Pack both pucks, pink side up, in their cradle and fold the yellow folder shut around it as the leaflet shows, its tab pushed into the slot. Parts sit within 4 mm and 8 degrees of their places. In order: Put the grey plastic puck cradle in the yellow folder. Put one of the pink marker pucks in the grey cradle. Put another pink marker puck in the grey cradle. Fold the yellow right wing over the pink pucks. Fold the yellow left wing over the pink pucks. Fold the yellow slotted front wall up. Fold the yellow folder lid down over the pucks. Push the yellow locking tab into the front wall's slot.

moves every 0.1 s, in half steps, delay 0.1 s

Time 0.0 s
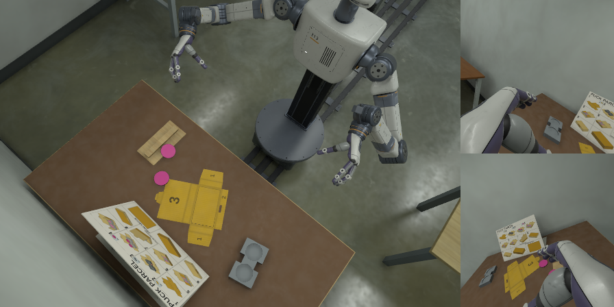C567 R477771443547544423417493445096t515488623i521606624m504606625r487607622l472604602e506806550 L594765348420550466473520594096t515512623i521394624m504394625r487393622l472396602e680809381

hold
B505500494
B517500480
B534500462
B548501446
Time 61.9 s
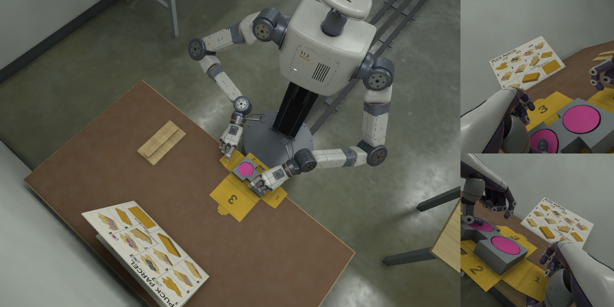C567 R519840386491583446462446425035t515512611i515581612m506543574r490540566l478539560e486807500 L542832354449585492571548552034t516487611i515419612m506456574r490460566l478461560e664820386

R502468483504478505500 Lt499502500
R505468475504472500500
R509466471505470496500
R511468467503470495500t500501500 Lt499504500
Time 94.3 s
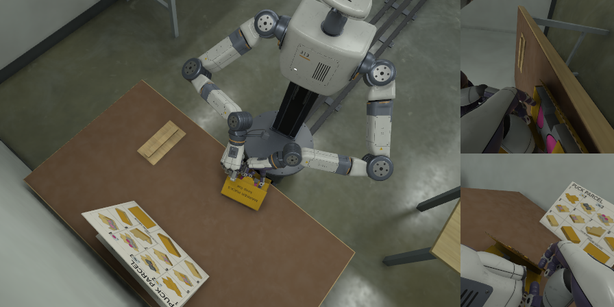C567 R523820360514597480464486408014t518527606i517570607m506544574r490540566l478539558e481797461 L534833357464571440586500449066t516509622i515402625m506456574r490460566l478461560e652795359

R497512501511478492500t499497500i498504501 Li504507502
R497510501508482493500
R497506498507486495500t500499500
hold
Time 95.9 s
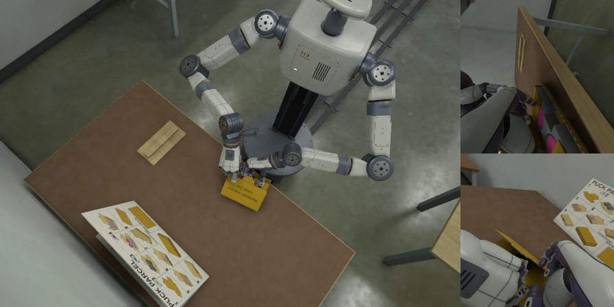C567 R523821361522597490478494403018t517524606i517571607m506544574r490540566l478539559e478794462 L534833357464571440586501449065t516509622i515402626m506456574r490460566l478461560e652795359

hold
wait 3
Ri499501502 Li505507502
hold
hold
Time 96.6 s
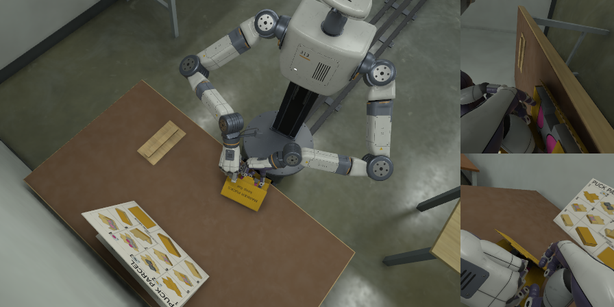C567 R523821362522597490478494403018t517524606i517571608m506544574r490540566l478539559e479794462 L534833357464571439586500449066t516509622i515402625m506456574r490460566l478461560e652795359

hold
hold
Ri499502500
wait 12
Ri499502500
hold
hold
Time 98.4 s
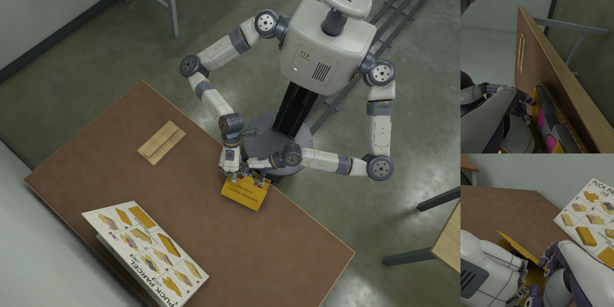C567 R523821361522597490478494403018t517524606i517571608m506544574r490540566l478539559e478794462 L534833357464571440586501449066t516509622i515402626m506456574r490460566l478461560e652795359

Ri499502501
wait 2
Ri499501501
hold
R497502496i500500501
R495494488t500503499i500497499m500500499r500500499l501500499
R492486482502502501500t500499500i500499500m499500500r500500501l501500500
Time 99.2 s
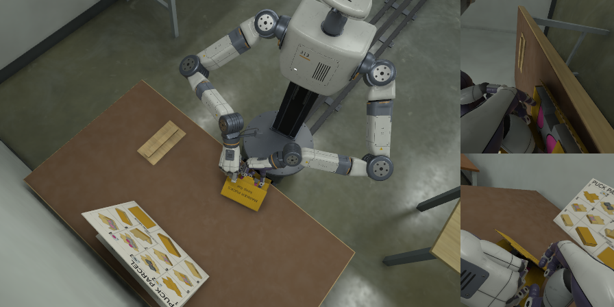C567 R523821361522597490478494403018t517524606i517571608m506544574r490540566l478539559e478794462 L534833357464571440586501449066t516509622i515402626m506456574r490460566l478461560e652795359

R490482476502504501500t500499500m499500500
R490482476502504501500m500500501r500500501l500500501
R489482475501504503500i500502501
R489480475501506503500t500499500
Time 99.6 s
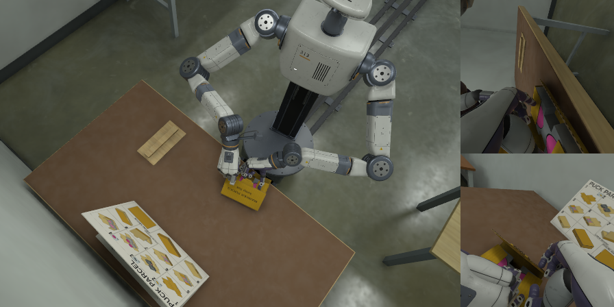C567 R521818358521597490476495403017t517524606i517570607m506543574r490540567l479539559e479792458 L534833357464571440586501449066t516509622i515402626m506456574r490460566l478461560e652795359

R486480472502508501500i500502501
R486482467502510501500t500499500i500501500
R484482464502510501500
R484488464502510501500e506482469
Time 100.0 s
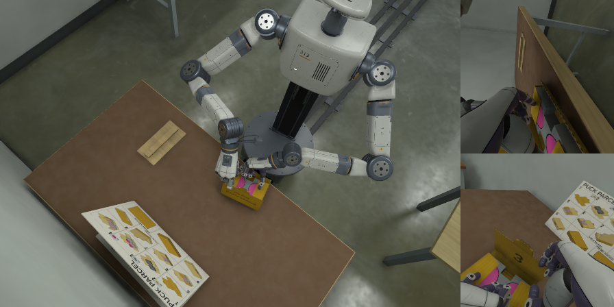C567 R519813352519598490471496404019t517523606i517572608m506544575r490540567l479539560e480790453 L534833357464571440586501449066t516509622i515402626m506456574r490460566l478461560e652795359

R484490464502508501500e507484472
R487496470502506501500
R492500482500504500500
hold
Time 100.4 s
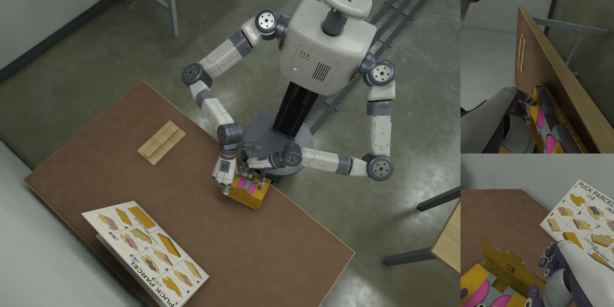C567 R516811346519598490466497406020t517523606i517572608m506544575r490540567l479539560e482788447 L534833357464571440586501449066t516509622i515402626m506456574r490460566l478461560e652795359

hold
hold
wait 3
R497504496
hold
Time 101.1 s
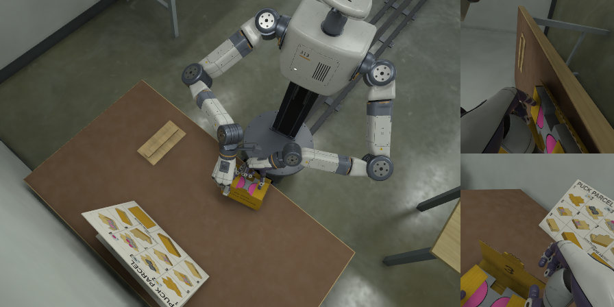C567 R516811346518598489466496406020t517523606i517572608m506544575r490540567l479539560e482788447 L534833357464571440586501449066t516509622i515402626m506456574r490460566l478461560e652795359

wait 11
Li504507502
hold
hold
hold
hold
Li505506501
R499506497t500501500i500499499m500500499
R498522499t500500501i500499500
R501538503499500502500t500501500i500499500
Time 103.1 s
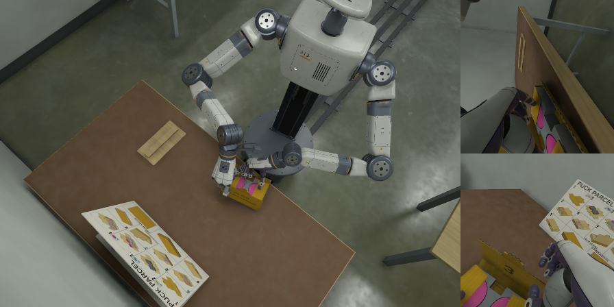C567 R516811346518598489466496406020t517523606i517572608m506544575r490540567l479539560e482788447 L534833357464571440586501449066t516509622i515402625m506456574r490460566l478461560e652795359

R502546508497500501500t500503499i500497499m500500499r500500498l500500499
R507538513496498500500t500500499i500499500m500500501r500500499l501500500
R508526523497494498500t500502499i500497499m500500499l500500499
R511516529498492499500t500499501i500500501m500500501l500500501
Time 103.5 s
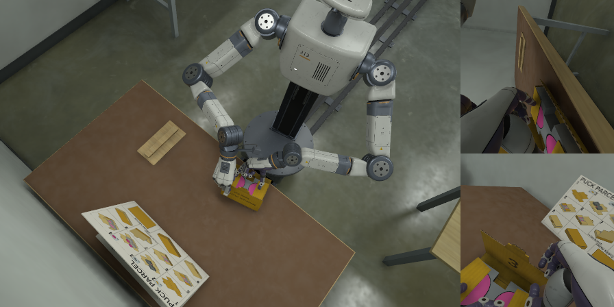C567 R517819348518598487466494406017t517524606i517569607m506543573r490540565l479539559e482792450 L534833357464571440586501449066t516509622i515402625m506456574r490460566l478461560e652795359

R512510532499490497500t500502500i500498499m500501500l500500499
R513508530499490497500t500499501i500501501m500500502r500500501l500500501
R511510529499490497500
R511512526502492497500 L505514496
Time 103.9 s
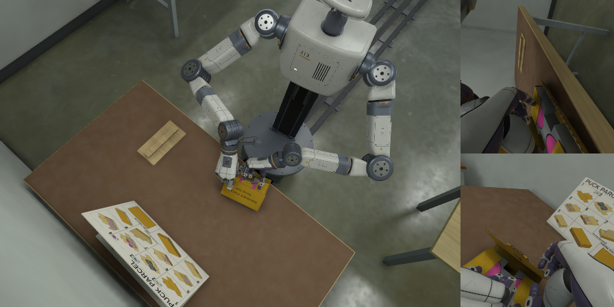C567 R519820354520597487472493404016t517525606i517568607m506544573r490540566l478539559e480793456 L534833357464571440586501449066t516509622i515402625m506456574r490460566l478461560e652795359

R511512525502492497500 L507506499500498496500
R511512522502492497500m500500501l501500500 L514496512502496497500i504507502
R506508515501494498500 L530488537504490497500i504506502e515508506
R503504506t500498500i500502500 L543482558507484499500
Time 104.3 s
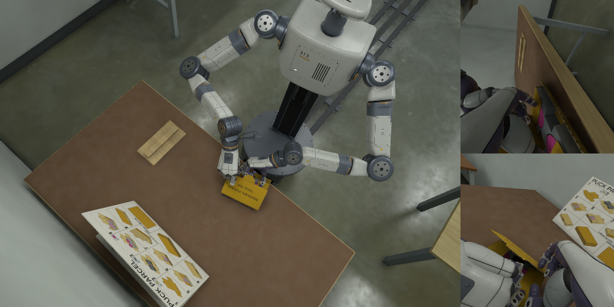C567 R522822359522597489477494403017t517524606i517569608m506543574r490540566l478539560e479794461 L535832358465571439587500450064t517509622i517405626m506456574r490460566l478461560e653795359

R505506507501498498500 L551478560511478501500
R508512511500496496500t500497500i500503500 L550480546516474504500i499498500
R510516515501496494500 L537484525520472504500t497502501i496489498
R509518516501496494500t499497500i499503500 L526488507524470506500t497503501i496487497
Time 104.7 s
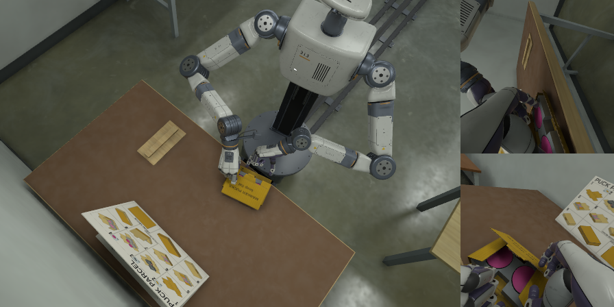C567 R523824361524597490479495402020t517522606i517572608m506543575r490540566l479539560e479795463 L545828369472576441593505463062t519509622i520408627m506456574r490460566l478461560e658800363

R510518515501496494500 L520488497524470506500
R510520515501496494500t500497500i499503500 L522488494524470506500t499501500i499495498
R511522513501498494500t500498500i499503500e498504515 L522488494527470506500t499500500i499498499
R512522511499500493500t500498500i499504500m500500499e498504515 L522490494527470506500
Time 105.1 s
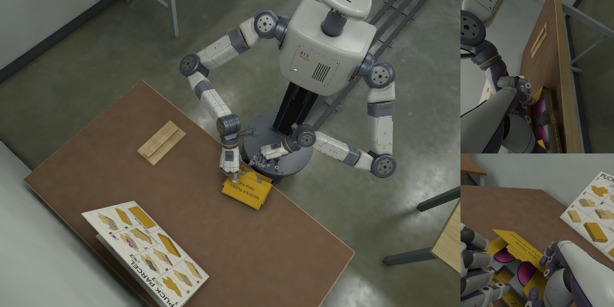C567 R525827364529595491482496402025t516519607i516576608m506543575r490540566l479539560e479796466 L551826369481585451598514487070t516512623i516397625m506456574r490460566l478461560e661803366

R510522510499500493500 L518490492526470507500
R509520509499500493500 L515492490526470507500
R504512505t500499500 L512492486524470506500
R502506501i500499500 L510492485524470506500
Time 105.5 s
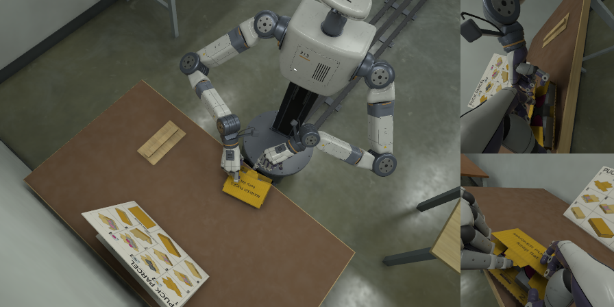C567 R527831366533594491482497402028t516518607i516579607m506543574r490540566l479539560e479797469 L554824368485591462598519508070t515512623i515398625m506456574r490460566l478461560e663806368

L508494482520470509500
L504496480517466511500
Ri500499500 L499500477514466512500
L496498475513466514500
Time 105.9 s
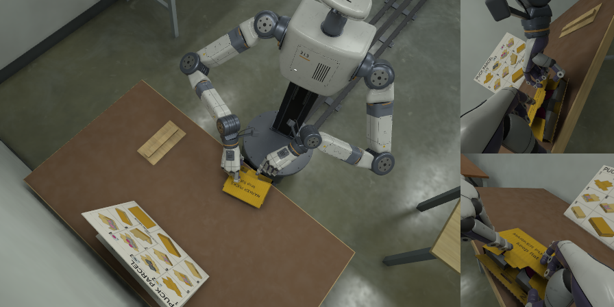C567 R527831366533594490482497402029t516517607i516578607m506543574r490540566l479539560e479797469 L556823365486595474591523535070t515512623i515398625m506456574r490460566l478461560e663809371

L493500471513466514500
Ri500499501 L491502470514464512500e481518514
L489502471514466512500e477516512
Ri500499501 L489502471516466513500e474516513
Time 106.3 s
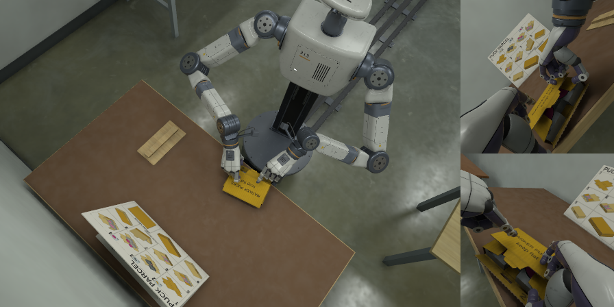C567 R527831366533594491482497402028t516517607i516578607m506543574r490540566l479539560e479797469 L555823360484596479580526555070t515512623i515398625m506456574r490460566l478461560e660813375

Ri500499500 L489502471516466513500
L489504471514466512500
L489502471514466512500
L490502472514466512500
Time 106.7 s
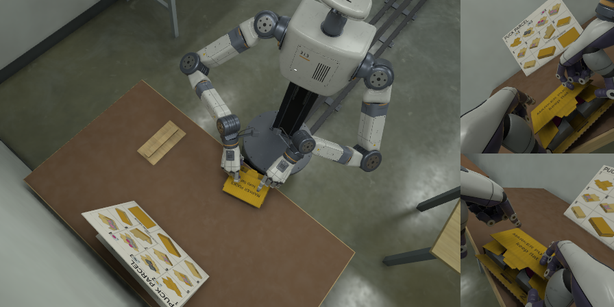C567 R527831366533594491482497402028t516517607i516577608m506543574r490540566l479539560e479797469 L552824354479597485562525575070t515512623i515398625m506456574r490460566l478461560e654816378

L491502475510472510500
L495504481507478508500
L496500491504488505500
hold
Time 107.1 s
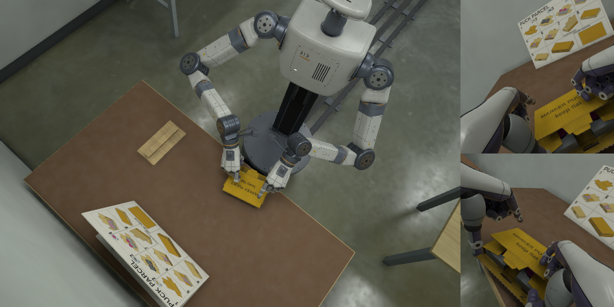C567 R527831366533594491482497402028t516517607i516577608m506543574r490540566l479539560e479797469 L550824349474596488543522588070t515512623i515398625m506456574r490460566l478461560e649819381

hold
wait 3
R502500501
R501500503
hold
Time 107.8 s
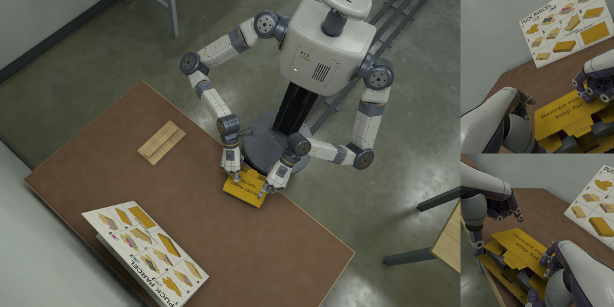C567 R527831366533594491482497402028t516517607i516577608m506543574r490540566l479539560e479797469 L550824349474596488542522588070t515512623i515398625m506456574r490460566l478461560e649819381

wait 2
Ri500501500
Lt500501499i500495498m500500501
Lt500508497i502488495m499497510r499499505l501500502
Lt498515492i504481490m498472535r498489531l501500518
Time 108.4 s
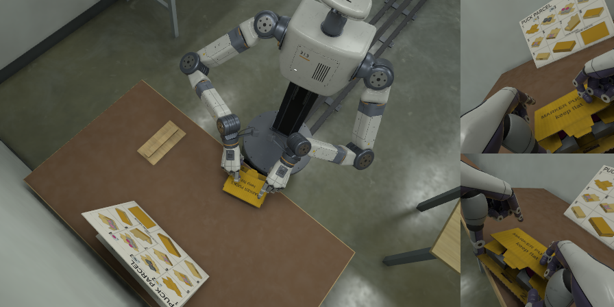C567 R527831366533594491482497402028t516517607i516577607m506543574r490540566l479539560e479797469 L550824349474596488542522588070t515512623i515398625m506456575r490460566l478461560e649819381

Lt498520487i505476485m498440539r495453548l496476542
Lt501517487m499426524r496418534l490436537
Lt500510490i503489489m500437500r499420508l488417507
Ll494436483
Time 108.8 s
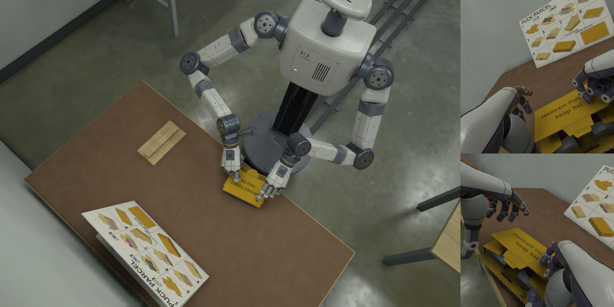C567 R527831366533594491482497402028t516517607i516577607m506543574r490540566l479539560e479797469 L550824349474596488542522588096t514532611i520375613m504404617r486419615l475440602e649819381

Lm500486494r502482491l499471480
Ri499500500 Lt501499500i500501501m500498500r501498499l502494493
L497508501496500503500t501498501m500500501
L494520503491502504500t501492506i500505503m500503502r500504504l502502503
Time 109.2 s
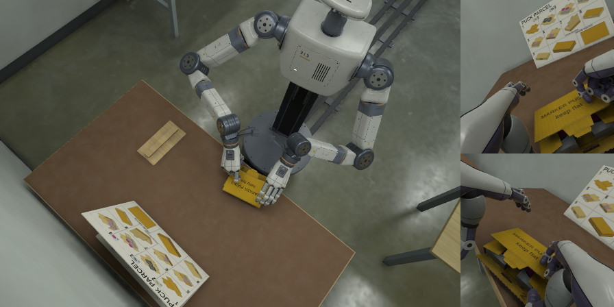C567 R527831366533594491482497402028t516517607i516577607m506543574r490540566l479539560e479797469 L550824349474596488542522588096t514536606i521371608m504370609r487370605l469376585e649819381

L490534506487502507500t500497503i500501500m500501500
L488540505484502507500t500492506i500505503m500503501
L488540500487502507500t500501500i500501501m500502502
Ri500499501 L490536497493502505500t500496503i500502502m500502502e512506511
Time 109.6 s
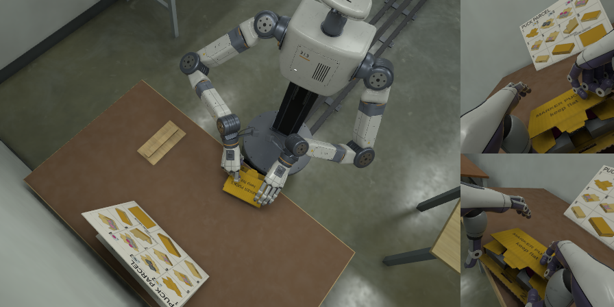C567 R527831366533594491482497402028t516517607i516577607m506543574r490540566l479539560e479797469 L548829350470594481542530586096t515531611i521374610m504373610r488374609l471379588e651822384

L492524489500500500500t501485508i500508504m500505503
L493514484510500494500t500499501i500500501m500501500
L491508484519500490500t500499500i499500500r500505504l501504504
L491510484526500487500t500511494i500495498m500498500r500500499l500499500
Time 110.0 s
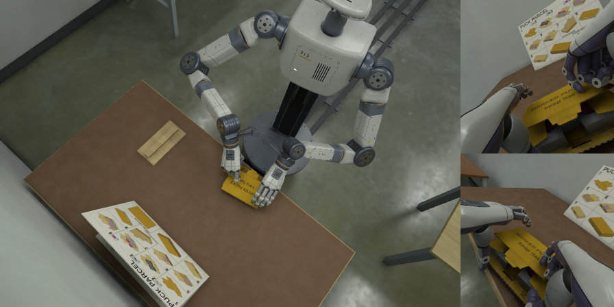C567 R527831366533594490482497402028t516517607i516577608m506543574r490540566l479539560e479797469 L547835348470594481543531585096t515522616i521380614m504377613r488374609l471379588e651822385

L492516489529500484500t500508495r500499499
L496518491529500484500t500505497
L497516496526500487500t500501499
Ri500501500 L499512497520500488500
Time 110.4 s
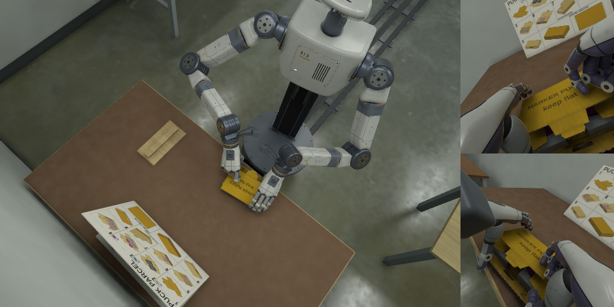C567 R527831366533594491482497402028t516517607i516576608m506543574r490540566l479539560e479797469 L545838346480598499545510589096t515532610i521376612m504375613r488374609l471379589e645819381

L500508500513500493500
L500504500t500500501
hold
Ri500500499 Lm500501501r500501501l500501501
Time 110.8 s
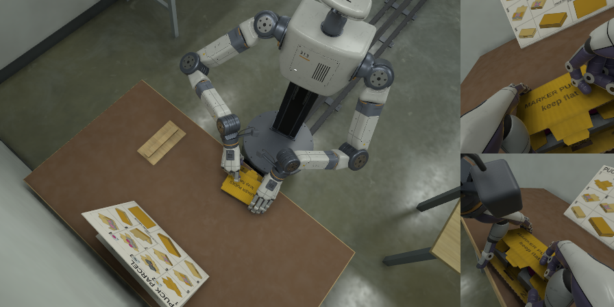C567 R527831366533594491482497402028t516517607i516577608m506543574r490540566l479539560e479797469 L545840346485598509545499589096t515532611i521375611m504375613r488374609l471380589e642818380

Lt500493505m500512509r500512509l501512510
Lt500487508m500512509
Ri499500500 Lm500513508r500513508l501512509
Li500504502m500502499r500501500l500496497
